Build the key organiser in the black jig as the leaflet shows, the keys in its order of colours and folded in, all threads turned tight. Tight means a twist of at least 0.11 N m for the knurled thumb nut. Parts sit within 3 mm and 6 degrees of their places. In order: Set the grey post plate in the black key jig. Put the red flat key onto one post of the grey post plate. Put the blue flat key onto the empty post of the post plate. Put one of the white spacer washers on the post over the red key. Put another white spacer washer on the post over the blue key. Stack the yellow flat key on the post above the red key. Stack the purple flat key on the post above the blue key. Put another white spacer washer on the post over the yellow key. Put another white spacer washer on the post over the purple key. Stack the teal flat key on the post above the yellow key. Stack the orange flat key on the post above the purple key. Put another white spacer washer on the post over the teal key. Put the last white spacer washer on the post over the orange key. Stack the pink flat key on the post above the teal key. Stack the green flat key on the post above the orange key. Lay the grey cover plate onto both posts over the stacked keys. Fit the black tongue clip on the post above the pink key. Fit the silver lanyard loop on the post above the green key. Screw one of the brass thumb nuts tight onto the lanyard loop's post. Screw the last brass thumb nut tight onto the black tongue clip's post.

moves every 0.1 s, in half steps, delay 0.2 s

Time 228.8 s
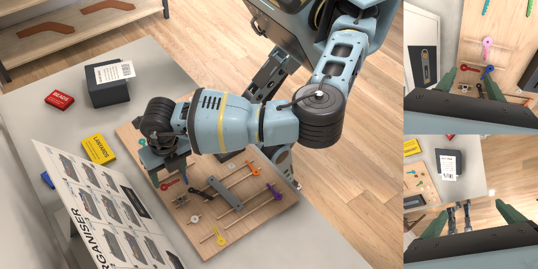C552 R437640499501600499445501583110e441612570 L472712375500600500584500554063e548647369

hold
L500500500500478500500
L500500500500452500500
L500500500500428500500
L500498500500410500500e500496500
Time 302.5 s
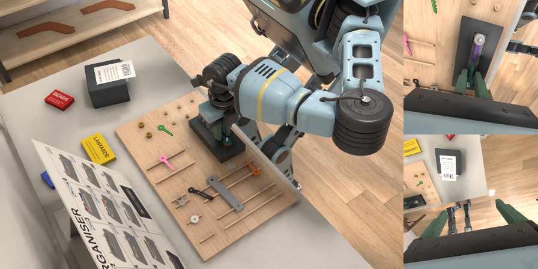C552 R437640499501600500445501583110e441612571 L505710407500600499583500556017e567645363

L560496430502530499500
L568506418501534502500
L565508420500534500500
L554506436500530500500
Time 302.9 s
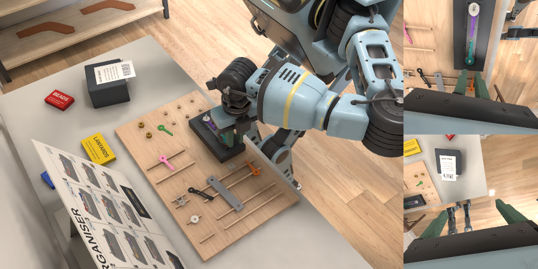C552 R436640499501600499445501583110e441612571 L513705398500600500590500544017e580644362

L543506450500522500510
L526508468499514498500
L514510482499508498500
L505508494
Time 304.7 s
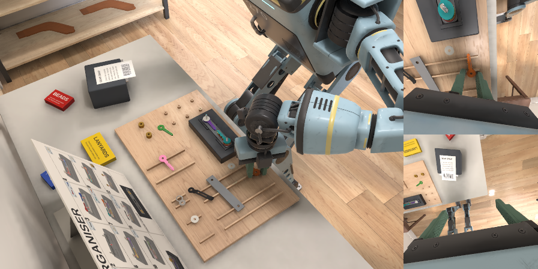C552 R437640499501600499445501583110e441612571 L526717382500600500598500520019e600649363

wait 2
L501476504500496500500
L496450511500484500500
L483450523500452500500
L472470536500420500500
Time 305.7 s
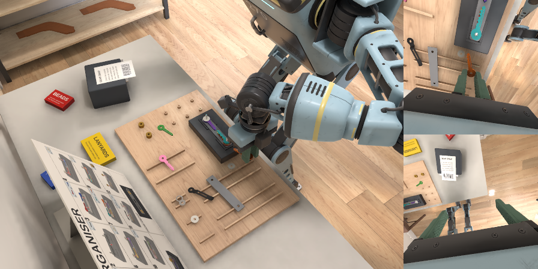C552 R437640499501600500445501583110e441612571 L521707389500600499575501566018e593646362

L467492545501402502500e447492500
L465490544501402502500e448490501
L467492545501402502500e445492504
L465490544500402500500e442490506
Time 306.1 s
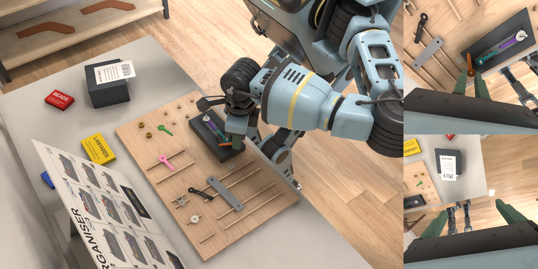C552 R437640499501600500445501583110e441612571 L513705398500600500513500599018e581644361

L465490544500402500500e442488509
L464490545500398500500e440486510
L465490547501396502500
L465490547501398502500
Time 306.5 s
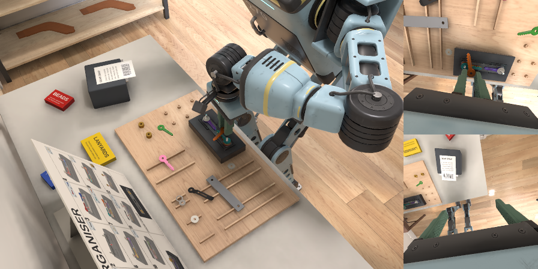C552 R437640499501600500445501583110e441612571 L507703407500600500451500587018e568642363

L464488545500400500500
L469494541500410500500
L475498534501426502500e460488517
L484506522501450502500
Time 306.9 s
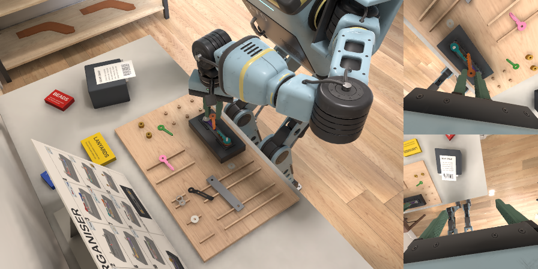C552 R437640499501600500445501583110e441612570 L498701418500600500402500520018e555640367

L491516512500474500500
L498516504500490500500
hold
hold
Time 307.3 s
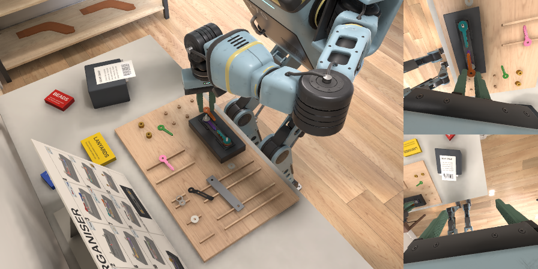C552 R437640499501600500445501583110e441612571 L494702424500600500402500481018e548639369

L500500500500500500500
hold
hold
L500510500
L502522499
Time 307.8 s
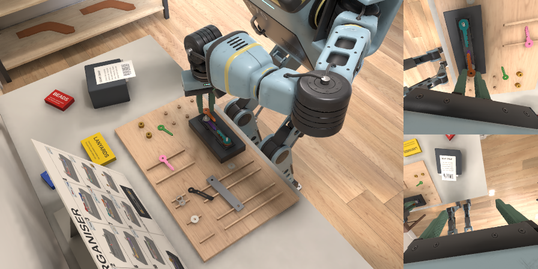C552 R437640499501600499445501583110e441612571 L494703424500600500402500479018e548639369

L502522499
L500514500
L500506500
hold
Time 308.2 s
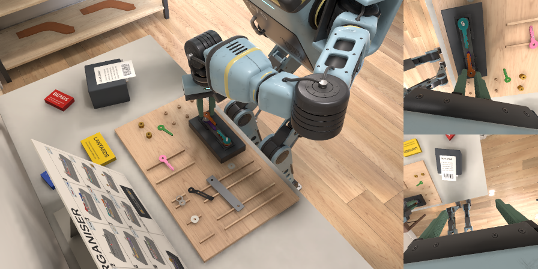C552 R437640499501600500445501583110e441612571 L494706424500600500402500480018e548641369

hold
L500508500
L500514500
L500514500
L500512500
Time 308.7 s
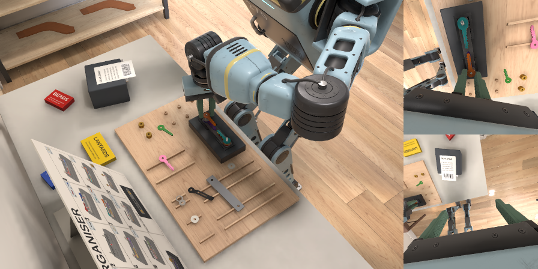C552 R437640499501600500445501583110e441612571 L494707424500600500402500480018e548642369

hold
L500502500500500500510
L499500498500500500509
hold
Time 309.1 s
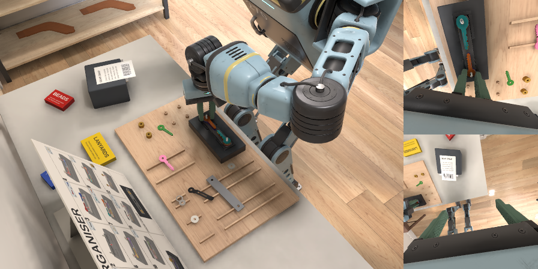C552 R437640499501600500445501583110e441612571 L494710424500600500402500480018e548643369

L500500500
hold
hold
L500474497500502500500
L499452486500506500496
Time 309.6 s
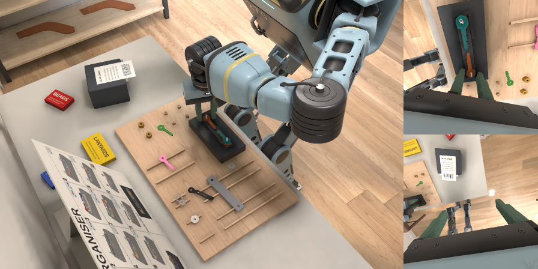C552 R437640499501600500445501583110e441612571 L494710423500600500402500480027e548643369

L494460446500524500500
L491486406500542500500e553496480
L490502384500552500500e555504480
L489510380500556500500e552508483
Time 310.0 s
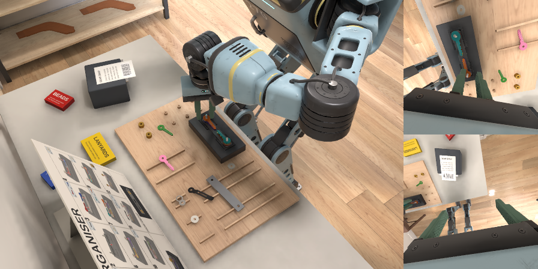C552 R437640499501600499445501583110e441612571 L493703416500600500400500492023e551641368

L491514382500556500500
L489514380500558500500
L489514380499558498500
L489512383497556500500
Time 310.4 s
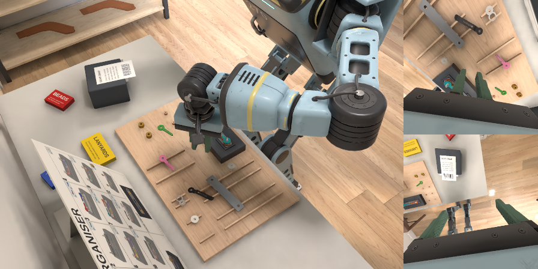C552 R437640499501600499445501583110e441612571 L491705390500600501405499532023e563642364

L490512387498554501500
L492510393498550501500e500504500
L491510409498544501500e491502502
L492508430498534501500e484504502
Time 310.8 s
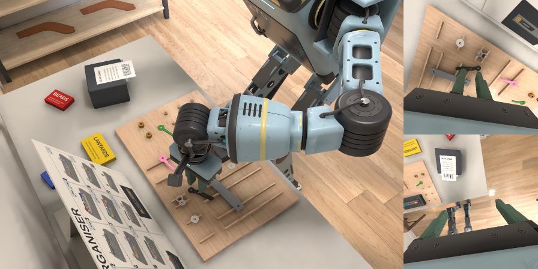C552 R437640499501600499445501583110e441612571 L489708364500600500426500567023e566646363

L495510456500522500500
L496510478498512501500
L498508491
L500502497500502500500
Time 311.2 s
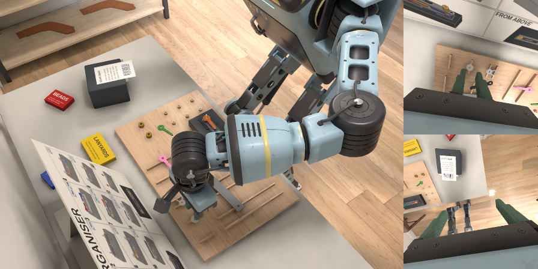C552 R437640499501600500445501583110e441611571 L488710351500600501443499582023e564646363

hold
hold
hold
L500518500
L500532500
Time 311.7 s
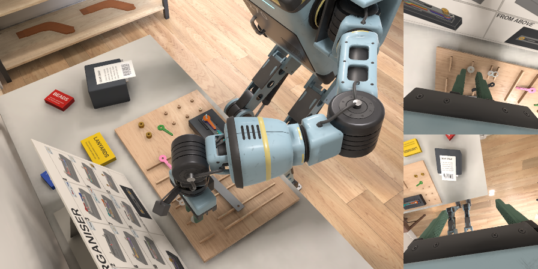C552 R437640499501600500445501583110e441611571 L488710350500600500444500583023e564647364

L500532500
L500522500
L500512500
hold
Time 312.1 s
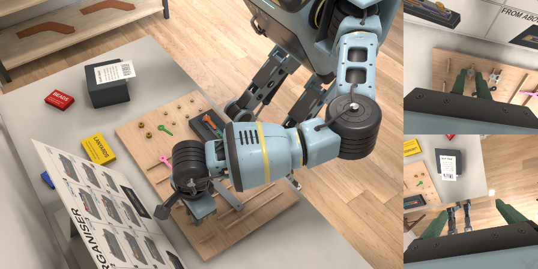C552 R437640499501600500445501583110e441611571 L488715350500600500444500583023e563649364

hold
L500500500499500498490
hold
hold
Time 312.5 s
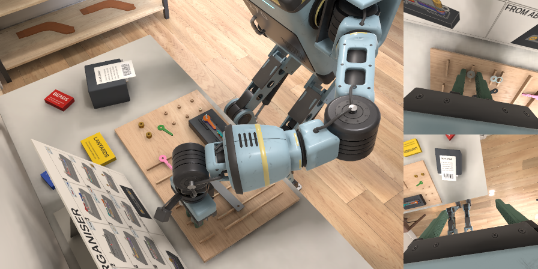C552 R437640499501600500445501583110e441611571 L488717350500600500444500583023e563650364

hold
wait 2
L500476503
L504452512
L518450544e531472494
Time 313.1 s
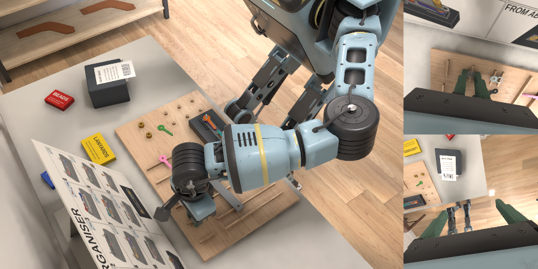C552 R437640499501600500445501583110e441611571 L488717350501600500444501583018e563650364

L532464579e540476493
L539474598e545484493
L540480605e532490496
L539488608e528492497
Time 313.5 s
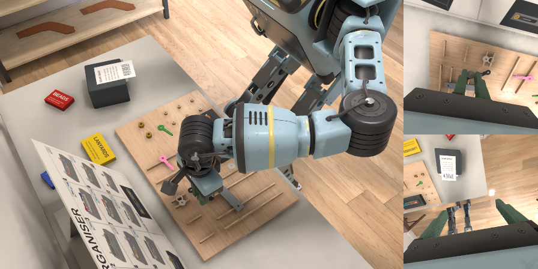C552 R437640499501600500445501583110e441612571 L493707362500600499444501583018e568645363

L541490607
L539488604
L537488595
L530490580
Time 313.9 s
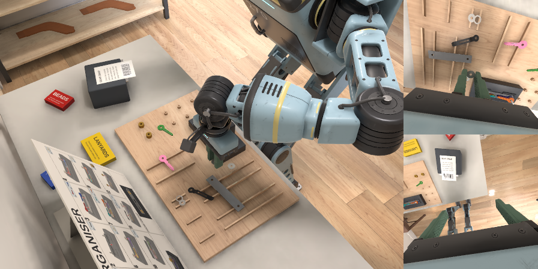C552 R437640499501600500445501583110e441611571 L501704385500600499444501583018e574643362

L523494563
L516502541e491494502
L509506521
L503504510
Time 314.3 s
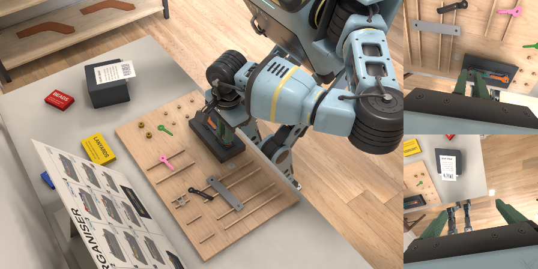C552 R437640499501600500445501583110e441611571 L507702401500600500444500583018e573643362

hold
hold
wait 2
L500512500
L500524500
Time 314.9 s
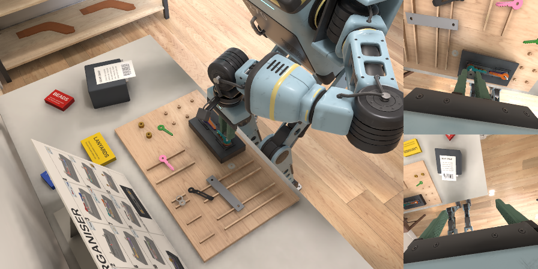C552 R437640499501600499445501583110e441612571 L508703403500600500444500583018e573642362

L500522500
L500514500
hold
L498502501
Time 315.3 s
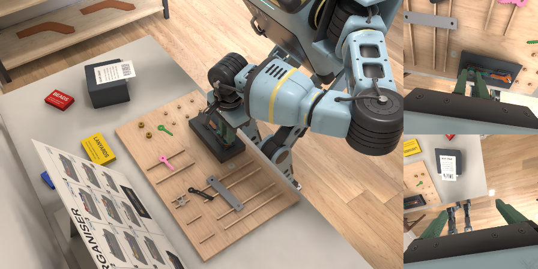C552 R437640499501600500445501583110e441612571 L508706403500600500444500583018e572644362

hold
L500500500
L500502500
L500508500
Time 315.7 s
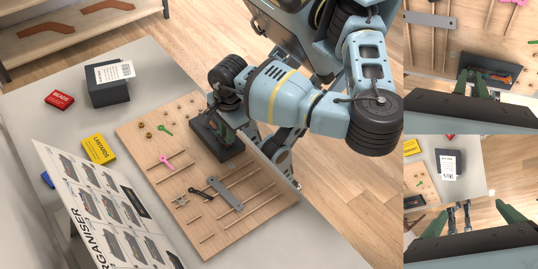C552 R437640499501600500445501583110e441612571 L508707403500600500444500583018e572644362

L500514500
hold
L500504500500500500510
L500500500501500502505
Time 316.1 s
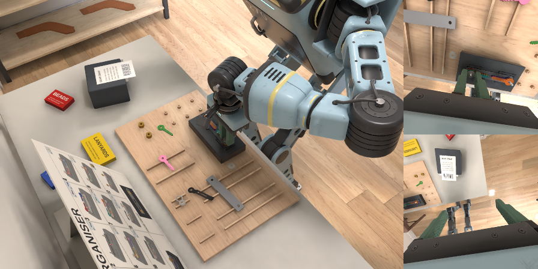C552 R437640499501600500445501583110e441612571 L508709403500600500444500583018e572645362

hold
hold
hold
hold
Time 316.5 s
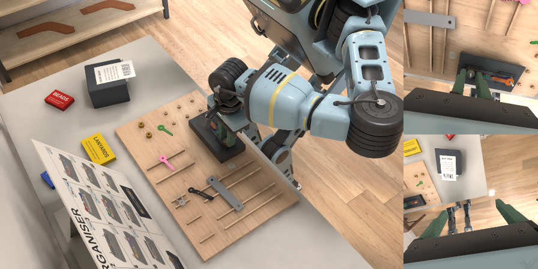C552 R437640499501600500445501583110e441612571 L508709403500600500444499583023e573645362

L500474497500504500500
L501452494500514500500
L505464484499546498500e514480499
L507490472499578498500e519492498
L508506464500596500500e526504498
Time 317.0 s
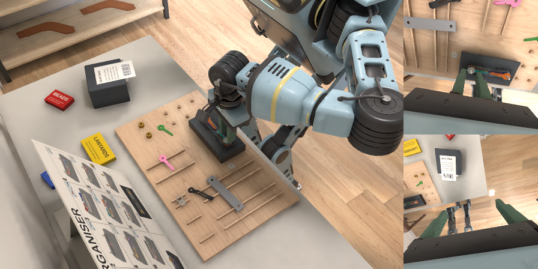C552 R437640499501600500445501583110e441612571 L508704402499600500448499585023e574643362

L507514462500600500500e528510497
L508514464500596500500e522510499
L509516468500590500500e522510499
L507522472500574500500e519510498
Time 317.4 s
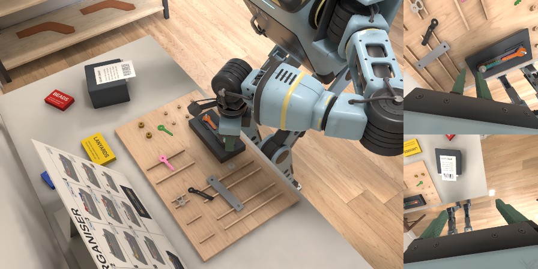C552 R437640499501600499445501583110e441611571 L510704394500600500519500598023e578643362

L503528480498554501500
L502530489498532501500
L500524497500512500500
L500514500
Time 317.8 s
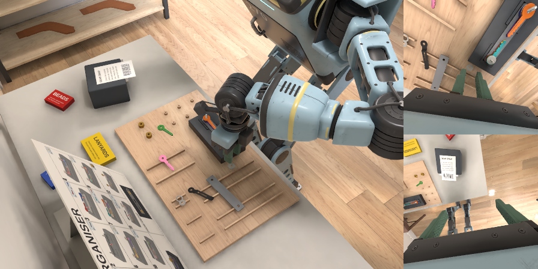C552 R437640499501600500445501583110e441612571 L511710389500600500564500577023e582646361

hold
L500500500
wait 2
L499520498
L497538500
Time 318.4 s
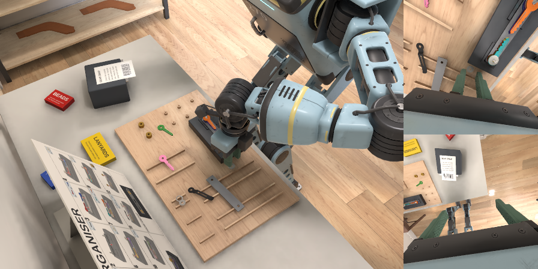C552 R437640499501600500445501583110e441612571 L511712389500600500566500575023e582647361

L497536500
L499522498
L500510500
hold
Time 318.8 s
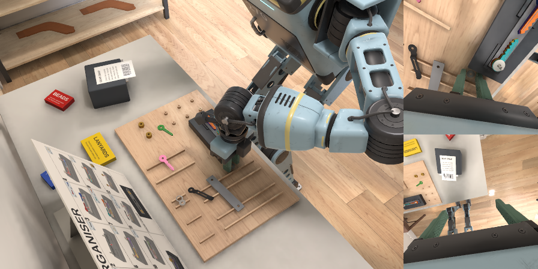C552 R437640499501600500445501583110e441612571 L510718389500600500566500575023e581649361

hold
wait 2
L500506500500500500497
hold
hold
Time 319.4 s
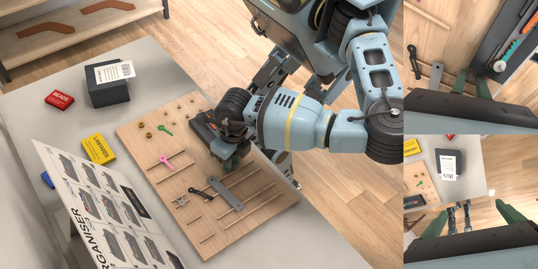C552 R437640499501600499445501583110e441612571 L510719389500600500566500575022e581650361

L500506500500500500497
hold
L502506499500500500497
hold
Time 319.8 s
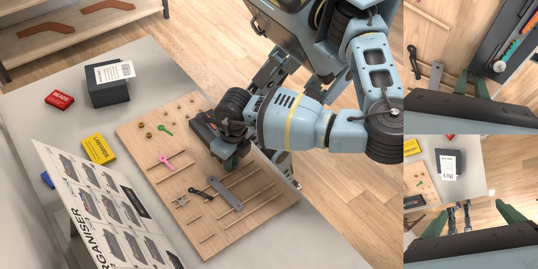C552 R437640499501600499445501583110e441612571 L510719389500600500566500575017e581650361

hold
L500504500500500500496
L500504500500500500509
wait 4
L503478500
L501452504
L490430520e488466501
L480428543
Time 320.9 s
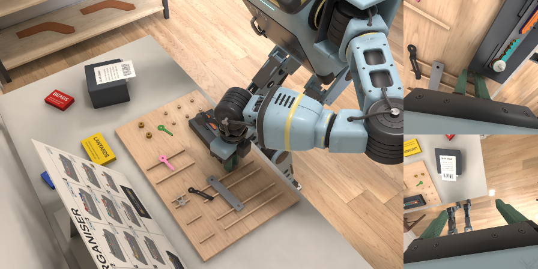C552 R437640499501600500445501583110e441612571 L511717389500600500566500575017e581649361

L466448571
L456478591
L453492596
L456494591e407484523
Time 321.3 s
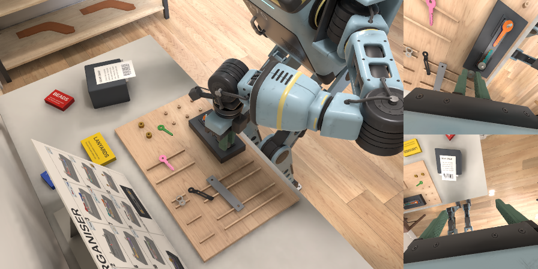C552 R437640499501600500445501583110e441612571 L507704395499600500565501576017e574643362

L464494575
L474496558
L481500537
L490508520
